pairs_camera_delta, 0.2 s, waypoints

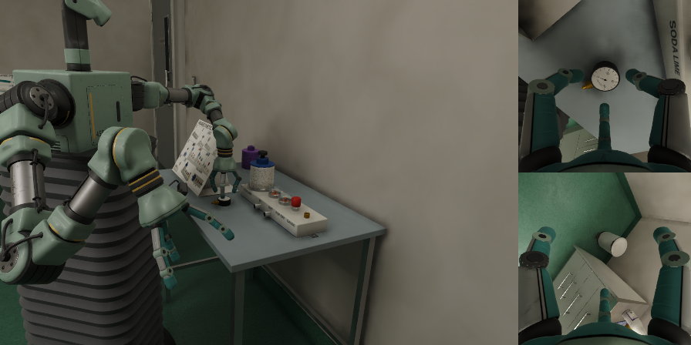R -131 162 677, 48 86 15, 59 -19 -79, 142, tips 0 -82 147, 71 41 147, -71 41 147. L -141 76 1418, -5 95 29, 87 -10 47, 70, tips 0 43 146, 36 -21 146, -37 -22 146. Base. Camera 547, 5 -96 -29

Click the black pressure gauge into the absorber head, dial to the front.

R: position x=+0 y=+0 z=+0 thumb thumb_x=+0 thumb_y=+0 thumb_z=+0 index index_x=+0 index_y=+0 index_z=+0 middle middle_x=+0 middle_y=+0 middle_z=+0 | L: position x=+0 y=+10 z=+3 grip=+1 thumb thumb_x=+0 thumb_y=+0 thumb_z=+0 index index_x=+0 index_y=+0 index_z=+0 middle middle_x=+0 middle_y=+0 middle_z=+0 | base forward=+0 left=+0 turn_left=+0.0
